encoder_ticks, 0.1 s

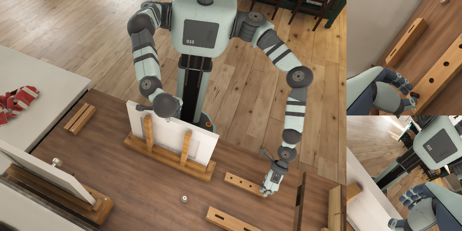R joints 117 -1 27 52 -25 -102 -122, 504 -61 338, 0 -1 -100, -98 18 0, 37, tips 12 15 104, 18 64 106, 4 64 105, -10 64 102. L joints 83 44 46 57 6 -10 -71, 611 378 47, 1 0 -100, -97 26 -1, 13, tips 13 -26 104, 20 -51 106, 6 -52 105, -8 -34 55. Torso joints 816. Base. Camera 982 3 1007, -58 -6 -81, -16 99 4
3381,2032,2353,2641,1759,887,662,37,12,15,104,18,64,106,4,64,105,-10,64,102,2992,2543,2569,2696,2120,1937,1239,13,13,-26,104,20,-51,106,6,-52,105,-8,-34,55,816,0,0,2048

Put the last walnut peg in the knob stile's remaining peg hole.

3381,2032,2353,2641,1759,887,662,37,12,14,104,18,64,105,4,64,105,-10,64,102,2969,2529,2572,2664,2107,1922,1243,5,12,-30,104,20,-45,106,6,-47,105,-8,-34,54,816,0,0,2048
